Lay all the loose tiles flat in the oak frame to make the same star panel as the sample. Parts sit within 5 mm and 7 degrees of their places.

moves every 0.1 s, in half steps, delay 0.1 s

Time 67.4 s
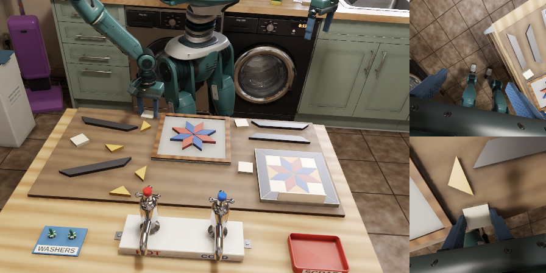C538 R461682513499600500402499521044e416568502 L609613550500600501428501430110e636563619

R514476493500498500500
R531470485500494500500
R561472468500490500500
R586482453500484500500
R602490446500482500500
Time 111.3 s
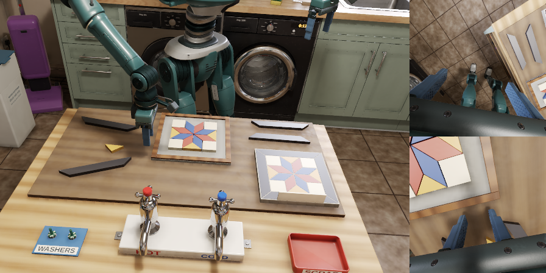C538 R465673466500600500494500400041e420570497 L609613550500600501428501430110e636563619

R392500492e470478541
R404502492500502500500
R418504495500502502500
R444504496
R466502497
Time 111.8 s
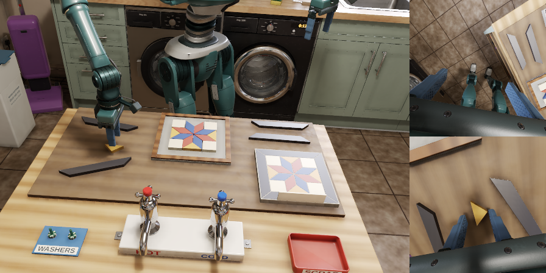C538 R440674464500600500492500400041e413564506 L609613550500600501428501430110e636563619

R484500499
hold
hold
hold
R508518500
R514534497
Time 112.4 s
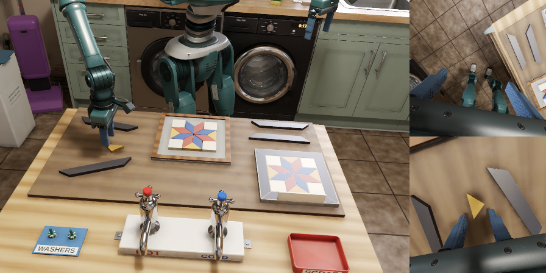C538 R437674464500600500492500400041e412563507 L609613550500600501428501430110e636563619

R514536495
R510528496
R506518500
R502510500
hold
